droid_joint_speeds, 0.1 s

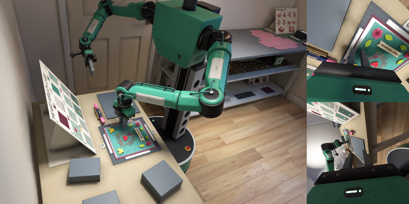R joints 35 79 -63 112 -35 34 0, 487 -282 945, 29 85 -44, -15 -41 -90, 31. L joints 75 33 -95 98 76 -79 -111, 568 122 881, 0 0 -100, -3 100 0, 17. Torso joints 692. Base. Camera 1092 727 1666, -61 -50 -62, -71 69 14

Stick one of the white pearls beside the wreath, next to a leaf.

[0.00, 0.00, 0.00, 0.00, 0.00, 0.00, 0.00, 0.72, 0.04, 0.02, 0.02, 0.04, 0.04, -0.04, 0.00, 0.84, 0.000, 0.000, 0.000, 0.00]
